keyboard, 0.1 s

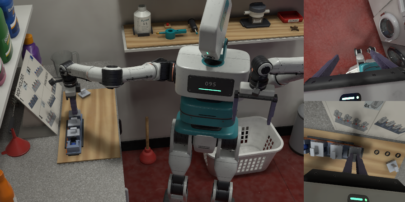R -404 1243 1548, 0 100 0, -13 0 99, 13. L 396 1031 1220, 0 100 0, -98 0 19, 128. Base. Camera 1312, -1 61 79, 100 1 0

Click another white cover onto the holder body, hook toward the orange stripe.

R> r4 x13
